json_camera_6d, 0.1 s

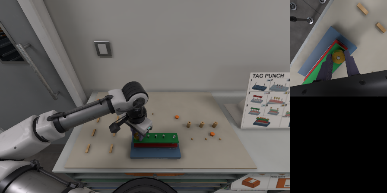R -32 162 503, 0 74 67, -78 -42 46, 27. Base. Head 0 42. Camera 1453, 0 -74 -67
{"arm": {"position": [-0.032, 0.162, 0.503], "rotation": [-0.623, 0.521, -0.583, -0.782, -0.420, 0.461], "gripper": 0.027}, "base": [0.000, 0.000, 0.000], "head": [-0.001, 0.734]}

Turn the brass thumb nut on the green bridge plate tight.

{"arm": {"position": [-0.033, 0.163, 0.502], "rotation": [-0.910, 0.279, -0.305, -0.414, -0.609, 0.677], "gripper": 0.000}, "base": [0.000, 0.000, 0.000], "head": [-0.002, 0.736]}
